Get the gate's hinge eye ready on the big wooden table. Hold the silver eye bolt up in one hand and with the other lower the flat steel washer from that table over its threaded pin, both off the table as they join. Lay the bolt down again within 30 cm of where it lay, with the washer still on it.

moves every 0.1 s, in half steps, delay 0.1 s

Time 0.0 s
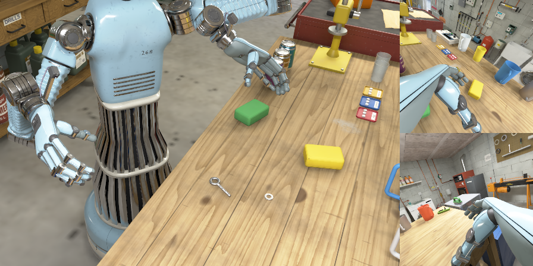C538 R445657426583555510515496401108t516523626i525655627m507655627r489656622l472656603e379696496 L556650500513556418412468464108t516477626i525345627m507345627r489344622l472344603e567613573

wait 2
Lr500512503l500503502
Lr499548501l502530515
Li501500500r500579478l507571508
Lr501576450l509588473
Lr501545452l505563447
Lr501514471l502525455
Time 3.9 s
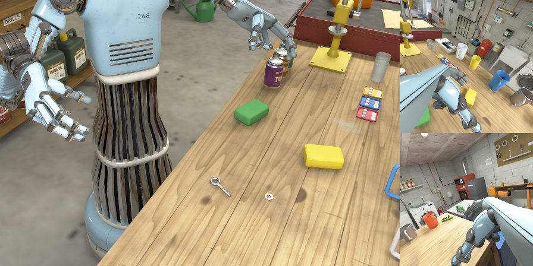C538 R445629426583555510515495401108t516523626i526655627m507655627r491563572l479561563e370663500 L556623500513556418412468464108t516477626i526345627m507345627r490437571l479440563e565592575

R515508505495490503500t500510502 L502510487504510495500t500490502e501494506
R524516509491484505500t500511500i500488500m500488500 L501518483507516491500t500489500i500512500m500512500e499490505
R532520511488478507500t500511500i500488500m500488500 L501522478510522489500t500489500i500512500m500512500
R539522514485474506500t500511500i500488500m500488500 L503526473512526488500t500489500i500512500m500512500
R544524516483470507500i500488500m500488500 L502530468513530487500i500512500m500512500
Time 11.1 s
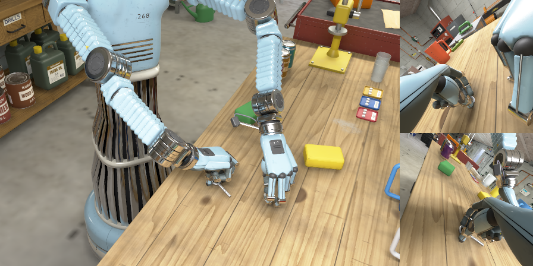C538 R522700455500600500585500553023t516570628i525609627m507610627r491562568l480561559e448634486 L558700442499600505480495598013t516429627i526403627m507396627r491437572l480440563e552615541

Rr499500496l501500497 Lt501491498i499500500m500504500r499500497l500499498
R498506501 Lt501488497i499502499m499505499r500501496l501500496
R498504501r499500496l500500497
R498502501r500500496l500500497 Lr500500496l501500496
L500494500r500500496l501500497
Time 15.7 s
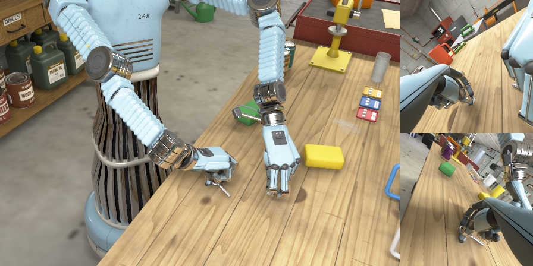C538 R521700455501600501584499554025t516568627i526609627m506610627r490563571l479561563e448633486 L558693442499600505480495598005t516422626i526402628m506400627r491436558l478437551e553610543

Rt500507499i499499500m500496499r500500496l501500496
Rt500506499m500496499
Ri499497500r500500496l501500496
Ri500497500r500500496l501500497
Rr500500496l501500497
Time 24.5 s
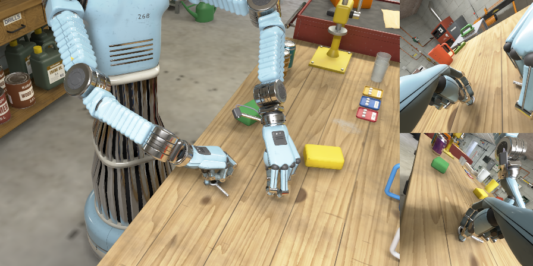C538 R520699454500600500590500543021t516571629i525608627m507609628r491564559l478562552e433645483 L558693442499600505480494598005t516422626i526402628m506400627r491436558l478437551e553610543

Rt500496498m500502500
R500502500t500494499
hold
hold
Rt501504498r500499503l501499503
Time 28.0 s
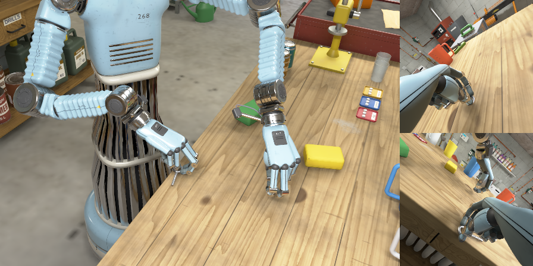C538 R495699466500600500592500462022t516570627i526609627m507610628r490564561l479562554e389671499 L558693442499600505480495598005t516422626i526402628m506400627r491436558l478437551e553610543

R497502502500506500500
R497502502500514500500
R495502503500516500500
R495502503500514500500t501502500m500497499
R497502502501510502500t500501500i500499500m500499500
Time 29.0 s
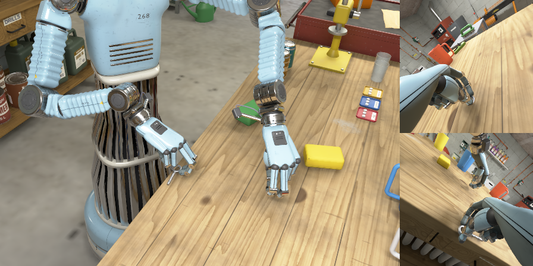C538 R494700467500600501587500450030t516566627i526613627m507614628r490564561l479562554e390674503 L558693442499600505480494598005t516422626i526402628m506400627r491436558l478437551e553610543

Ri500502500
R500498500
Rr501500500l499500500
R500496500499498498500r501500502l500500501
R498498501497492495500r501499506l500500502
R497502502495486491500i500499500r500499506l502498505
R497504502495480487500r500500506l501498505
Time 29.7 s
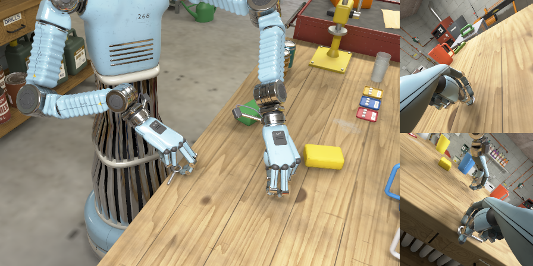C538 R494699466502600499589497454033t516565627i526615627m507615628r491563565l478562555e389674503 L558693442499600505480495598005t516422626i526402628m506400627r491436558l478437551e553610543

R498504504495476484500r499499504l501500504
R497504502494476482500r499500503l501500502
R497504502494476482500r499500503l501500502
R497502499496478486500l501500502
R497502499496484489500t500499500l501500502
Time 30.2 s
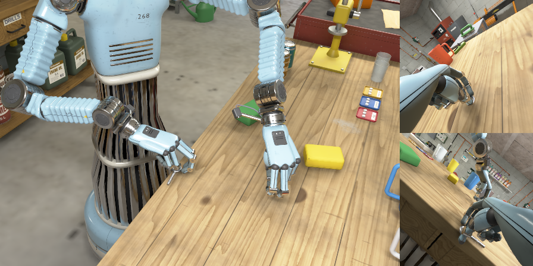C538 R494701467518598496595482476033t516565627i526614627m507615628r490563571l479560561e380669501 L558693442499600505480495598005t516422626i526402628m506400627r491436558l478437551e553610543

R497504499498492492500
R498506501
R501504502t500499500
R501506502
hold
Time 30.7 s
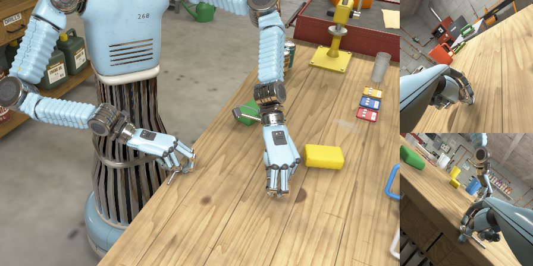C538 R494701467523597496595477481033t516565627i526614627m507614627r490563572l479560562e377666499 L558693442499600505480495598005t516422626i526402628m506400627r491436558l478437551e553610543

Ri499501500
Ri499501501m499500500
hold
Rt500504501i500496501m500495500
Rt500505502
Ri501495500m500495500
Rt500502500i500495500m500501500
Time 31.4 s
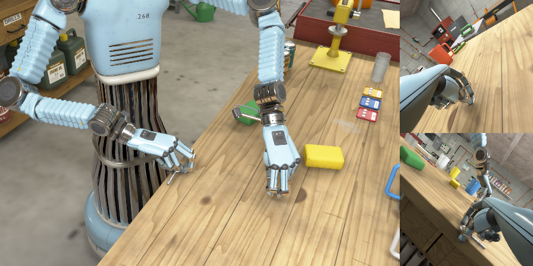C538 R494701467523597496595476481027t516569628i525613628m507611627r490563572l479560562e377667499 L558693442499600505480495598005t516422626i526402628m506400627r491436558l478437551e553610543

Ri500495500m500501500
Rt500501499i500495500
Ri500495500
Ri500499500
Rt500503500i499499500m500498500r500500499l501500500
Rt500506499i499497499m500497499r500500496l501500497
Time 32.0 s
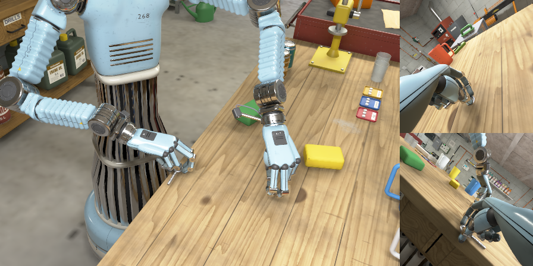C538 R494701467523597496595476481027t516568628i526611627m507612627r490563572l479560562e377667499 L558693442499600505480495598005t516422626i526402628m506400627r491436558l478437551e553610543

Rl501500496
Rm500497499r500500496
Rr500500496l501500497
Rr500500496l501500497
Rr500500496l501500497
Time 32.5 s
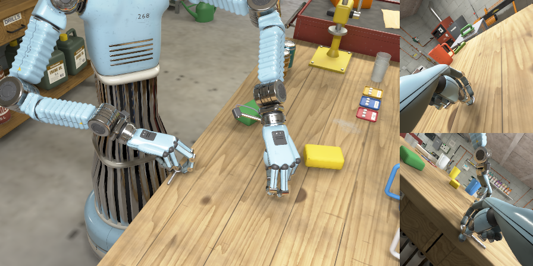C538 R494701467523597496595476481024t516570628i526611627m507612627r491562567l479561557e377667499 L558693442499600505480495598005t516422626i526402628m506400627r491436558l478437551e553610543

Rr499500496l500500497
hold
Rr499500496l500500497
hold
Rr500501497l500501497
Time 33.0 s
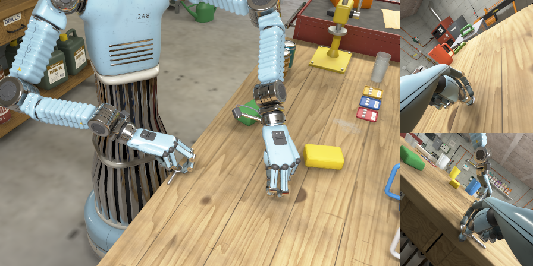C538 R494701467523597496595476481024t516571628i526611627m507612627r490562561l479561553e377667499 L558693442499600505480495598005t516422626i526402628m506400627r491436558l478437551e553610543

R497504499
R497502499
Rr499502499l501501499
R500500500
R500498500
Rr500502499
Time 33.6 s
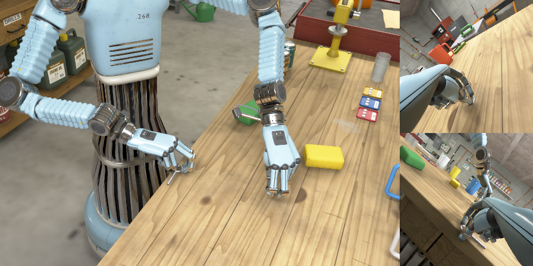C538 R494701467522597496595477481024t516571628i526611627m507612627r490563559l478563551e377666499 L558693442499600505480495598005t516422626i526402628m506400627r491436558l478437551e553610543

R500496500
R498494501
hold
R500496500
hold
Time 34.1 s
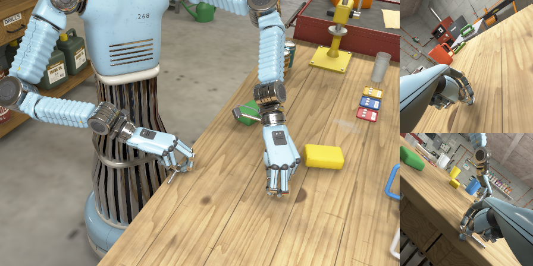C538 R493700467522597496595477481022t516572627i526610627m507611627r490565558l478563551e377666499 L558693442499600505480495598005t516422626i526402628m506400627r491436558l478437551e553610543

hold
R501498502
hold
Rt500503500m500497500
hold
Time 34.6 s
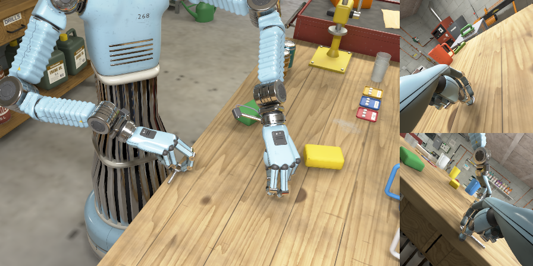C538 R494700467522597496595477481021t516572627i525609627m507611627r490565558l478563551e377666499 L558693442499600505480495598005t516422626i526402628m506400627r491436558l478437551e553610543

R500500500501500506500i500498501
R502500499503500512500t500502499m500497499
R504498500502500515500t500506497i500493500m500493499
R503498501503500517500
R503498498504500519500
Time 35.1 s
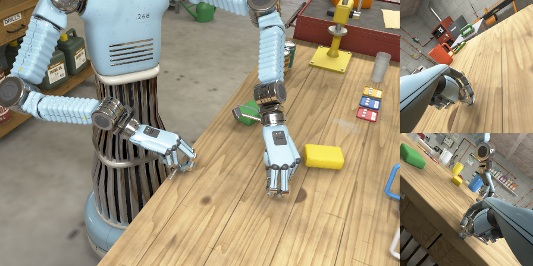C538 R494699467513599497597486481011t516578626i526605627m507606626r490565558l478563551e379665497 L558693442499600505480494598005t516422626i526402628m506400627r491436558l478437551e553610543

R506496499504500519500t500502500
R509496499503500517500m500499500
R511496498503500512500
R511496498502500508500i500499500
R509498499501500506500t500502499i500498500m500499500
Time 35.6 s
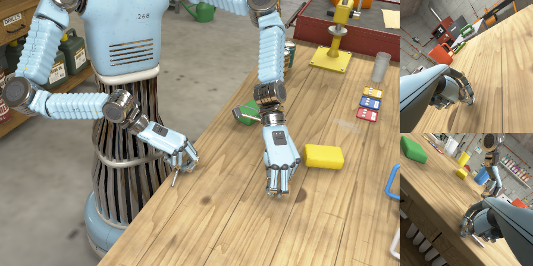C538 R495699466499600501598501480005t516580625i526602627m507603626r490565558l478563551e386662491 L558693442499600505480495598005t516422626i526402628m506400627r491436558l478437551e553610543

R508498498
R506500499
hold
R503498501
hold
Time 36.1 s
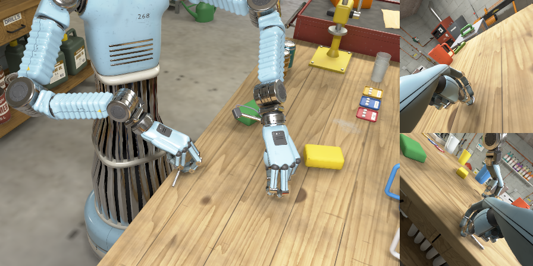C538 R497699466496600501598504480004t516581625i526601627m507602626r490565558l478563551e389661489 L558693442499600505480494598005t516422626i526402628m506400627r491436558l478437551e553610543

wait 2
Rt501503499i499497499m500498500l500499501
R500498500t501505499i499495499m500497500
R503492498t501505498l501500500
R511484496t501505498m500498499
R520478491t501506498i499494498m500497499
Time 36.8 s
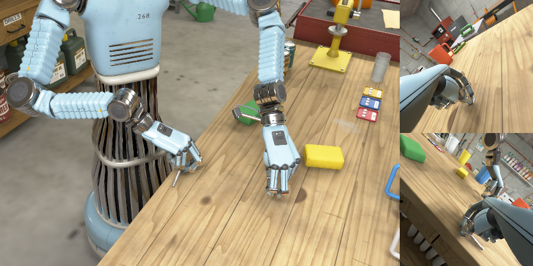C538 R497698466497600501598504480001t516582625i526601627m507599626r490565558l478562551e390661489 L558693442499600505480494598005t516422626i526402628m506400627r491436558l478437551e553610543

R527476486
R528478488
R523484491t501506498i499493499
R511490496
Rm499498500
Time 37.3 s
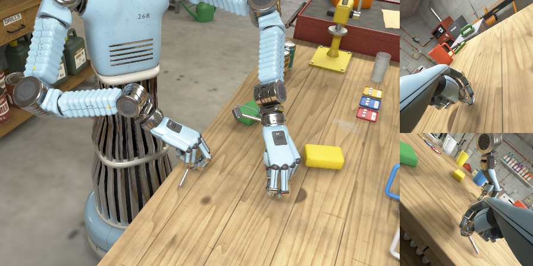C538 R504693463496600501598504481000t516583625i526600627m507597625r490565558l479563551e397658486 L558693442499600505480494598005t516422626i526402628m506400627r491436558l478437551e553610543

Ri498492498
hold
R500498500497498499500
R502494499495498499500 L498494501
R502486496489496497500 L497488502497500499500
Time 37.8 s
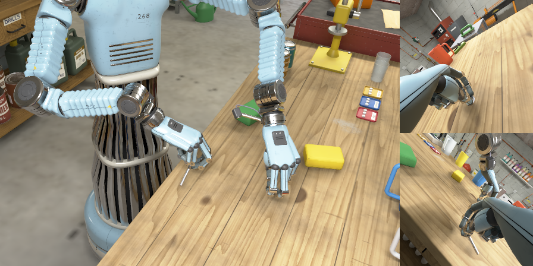C538 R504692463497600500598503481000t515583625i526600627m506597626r490565558l479563551e397658485 L558693442499600505480494598005t516422626i526402628m506400627r491436558l478437551e553610543

R503478494482492497500 L495480503496502500500
R505474492475490496500 L495476503496502500500
R506470490471488494500 L494472501495502499500
R506468487468488493500 L492468502495502499500
R509468483465488493500 L489462502493504500500
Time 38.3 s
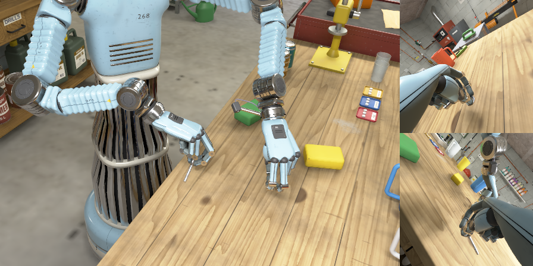C538 R506686460501598481599496489000t515583625i526600627m506597626r490565558l479563551e396656484 L557687442500600502481498598005t516422626i526402628m506400627r491436558l478437551e555607546

R509470483465488493500 L489458504493504500500
R509474483466486494500 L487454505493504500500
R508478486466486494500 L488450503492502498500
R506484487465488493500 L486452504490504499500
R504488491467488492500 L484452505490504499500
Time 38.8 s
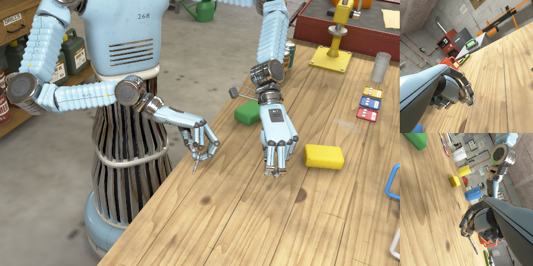C538 R509678454512587451599489504000t515583625i526600627m506597626r490565558l479563551e394655483 L554675442501600494484506599005t516422626i526402628m506400627r491436558l478437551e558603551

R502490492467486492500 L482452506490504499500
R502492492465486493500 L480452505493504500500
R504492491466488494500 L478454502496504500500
R503490489466488494500 L478454502500506500500
R503492489466486494500 L475454501504508500500
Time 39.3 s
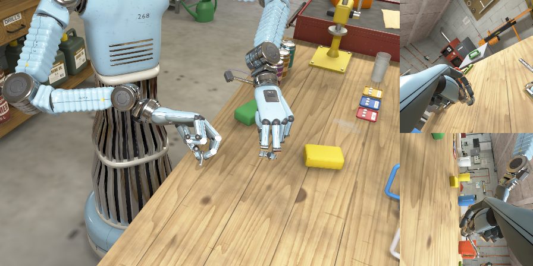C538 R511674450525565429597485520000t515583625i526600627m506597626r490565558l479563551e390656485 L549662443502599487488514598005t516422626i526402628m506400627r491436558l478437551e560599556

R503494489465486493500t503506497m500498499 L475454501507506500500
R505492488467488492500 L472456500507506500500
R503494489468488493500 L470458501507508500500e485458490
R505492488466486494500 L469458502510508501500e484458493
R504492486465486493500 L468458500510508501500e484466489
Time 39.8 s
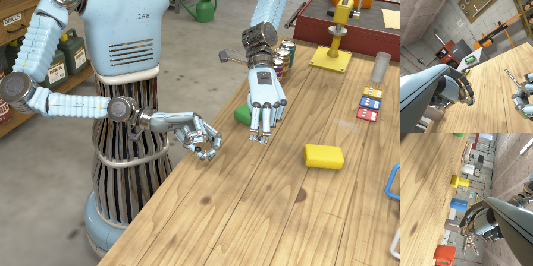C538 R513671446539538416592488537000t516583625i526600627m506596625r490565558l479563551e388655485 L542650443501600492494508600005t516422626i526402628m506400627r491436558l478437551e558588555

R504494486465488493500 L467460499507506500500e486472492
R504494486466488494500 L468460498507506500500
R505494485466486494500 L466460497509508499500
R504492484466486494500 L464464494509508499500
R505494485466488494500 L462470490507506500500
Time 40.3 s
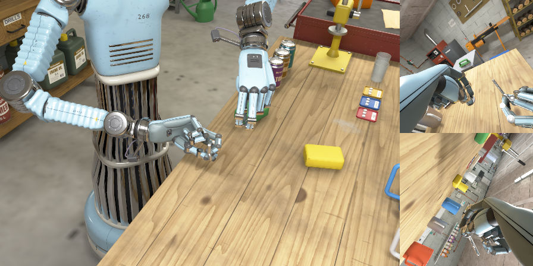C538 R514668442551506414586496551000t516584624i526600627m506596625r490565558l479563551e388654484 L533639443500600500501500600005t516422626i526402628m506400627r491436558l478437551e553580552

R505494485466488494500 L462474487503504501500
R506492483468488493500 L465482484
R505494481468488493500t502505499 L468492482500502500500
R505496485471488494500 L473500481
R504494486474490495500 L480504482500502500500
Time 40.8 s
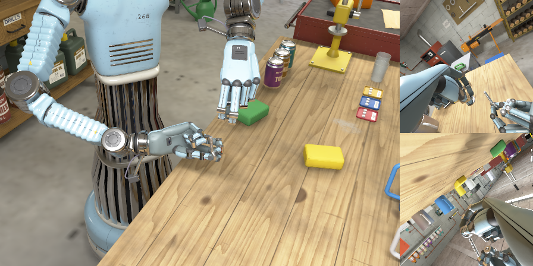C538 R516665438561476424579509561000t516584625i526600627m506595625r490565558l479563551e394653482 L523633439500600504505496600005t516422626i526402628m506400627r491436558l478437551e549578546

R504494491479494496500 L485504486
R503496494487496498500t502506498i498491497 L486506488
L489506490
L493504492
L498502497
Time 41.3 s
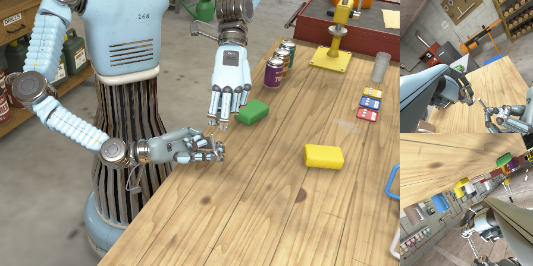C538 R517663436564463433575516564000t516583625i525600628m506595625r490565558l479563551e399652481 L519635435500600504506496600005t516422626i526402628m506400627r491436558l478437551e546579541

hold
R500498500499500498500
hold
hold
R498496501497500506500
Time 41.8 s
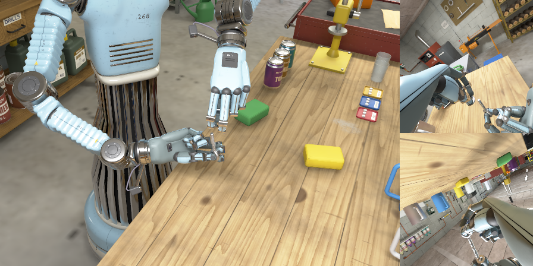C538 R517663436564462433576516563000t516584625i525600628m506596625r490565558l479563551e399652481 L519635434500600504506496600005t516422626i526402628m506400627r491436558l478437551e545579541

R498492501495500515500 L498498501
R497488499494500517500
R497488499494500517500
R497490499495500515500
R498492501495500512500
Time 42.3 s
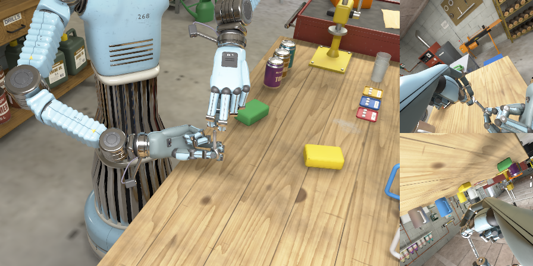C538 R517662436568467435573528562000t516584625i525600628m506596625r490565558l479563551e395645477 L518635434500600504506496600005t516422626i526402628m506400627r491436558l478437551e545579541

R498494501498500508500
hold
R501498502498498501500
hold
hold
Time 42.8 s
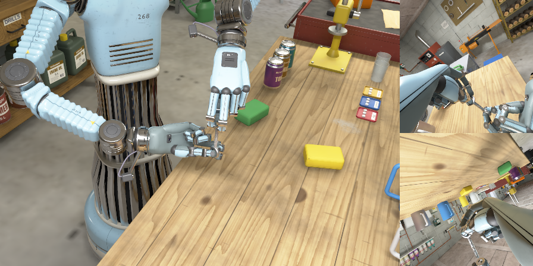C538 R517661436570470436571534561000t516584625i525600628m506596625r490565558l479563551e394640475 L518635434500600504506496600005t516422626i526402628m506400627r491436558l478437551e545579541

L501508502
L503516501
L503516501
L500512500
hold
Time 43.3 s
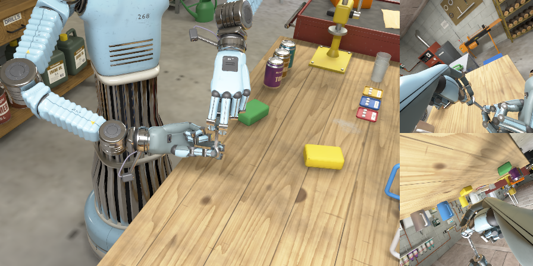C538 R517661436570470436571534562000t516584625i525600628m506596625r490565558l479563551e394640475 L519638434500600504506496600005t516422626i526402628m506400627r491436558l478437551e546580541

R498500501
hold
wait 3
Lt501496499i499503499m500501500r499499500l501501501
Lt500503501i500496500m501495501r500502503l502502504
Lt500510501i500488500m501489501r500501507l501501506
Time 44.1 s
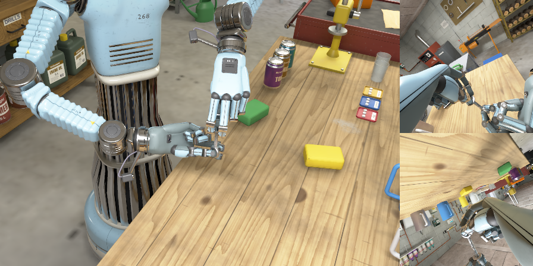C538 R517661436570469436571534562000t516584625i525600628m506596625r490565558l479563551e394640475 L519639434500600504506496600005t516422626i526402628m506400627r491436558l478437551e546581541

Lt500512500i500486500m501488500r500501512l501501507
Li500488500
Lt500506500m500496500l501500502
Lt500502501i500498500r500499502l501500502
Lt500500501r500499501l501500502
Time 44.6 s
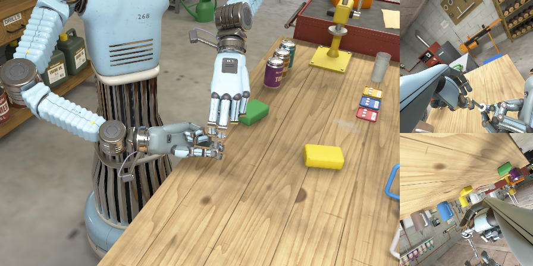C538 R517661436570469436571534562000t516584625i525600628m506596625r490565558l479563551e394640475 L519639434500600504506496600030t516434627i526387628m507387627r491438570l479439559e546581541

Lt500500499l501500502
Lt501498498l501500502
Lt500500499l501500502
hold
hold
